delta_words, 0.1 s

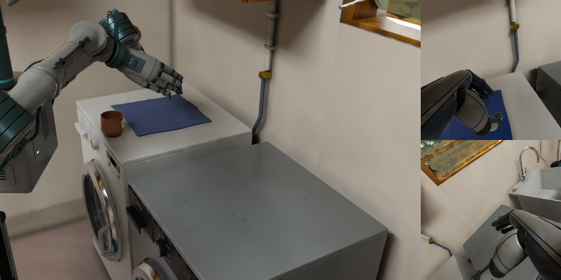R -119 418 1161, 27 50 82, 87 24 -43, 93, tips 15 -10 122, 21 103 119, 4 105 123, -13 105 119, -28 101 98. L -123 695 1677, 33 91 -24, -74 9 -67, 38, tips 16 -23 121, 21 -74 123, 4 -77 122, -12 -81 120, -28 -83 106. Camera 1693, 1 47 88, 100 -3 0

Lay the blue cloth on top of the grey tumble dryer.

R right 0 L right 22 down 16 away 17 tipaway 6 cw 2 tipleft 6 open 13t499507501i500494500m500497501r500500500l500501501
